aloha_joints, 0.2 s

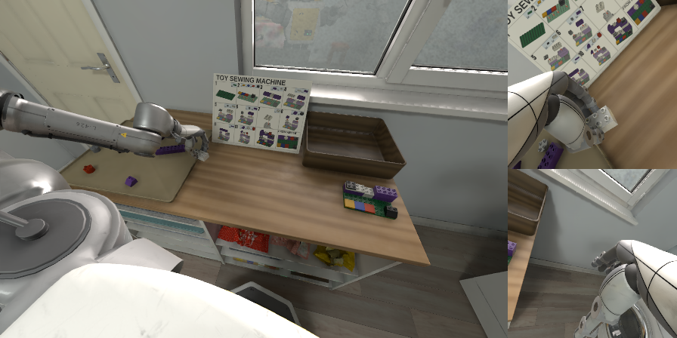R joints 36 124 -37 118 -84 48 -140, 464 -469 248, 0 0 -100, 97 -26 0, 104, tips 9 -10 133, 25 112 135, 7 113 135, -11 113 131. L joints 82 106 -115 134 33 -32 73, 496 434 73, 0 0 -100, -100 9 0, 25, tips 15 -29 134, 25 -71 135, 7 -71 135, -11 -47 60. Torso joints 637. Base. Head 24 48. Camera 125 32 534, 61 27 -74, 41 -91 0
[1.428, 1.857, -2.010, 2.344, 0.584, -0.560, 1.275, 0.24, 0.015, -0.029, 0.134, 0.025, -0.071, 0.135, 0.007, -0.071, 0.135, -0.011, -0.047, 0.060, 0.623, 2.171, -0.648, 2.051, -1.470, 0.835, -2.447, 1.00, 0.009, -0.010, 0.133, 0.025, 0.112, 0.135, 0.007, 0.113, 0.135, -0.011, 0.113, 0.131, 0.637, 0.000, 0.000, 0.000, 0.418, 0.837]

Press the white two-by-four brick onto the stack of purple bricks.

[1.456, 1.721, -1.974, 2.361, 0.569, -0.690, 1.413, 0.10, 0.018, -0.063, 0.121, 0.023, -0.052, 0.129, 0.006, -0.054, 0.128, -0.011, -0.046, 0.060, 0.624, 2.173, -0.651, 2.052, -1.469, 0.832, -2.448, 1.00, 0.009, -0.010, 0.133, 0.025, 0.112, 0.135, 0.007, 0.113, 0.135, -0.011, 0.113, 0.131, 0.637, 0.000, 0.000, 0.000, 0.418, 0.837]
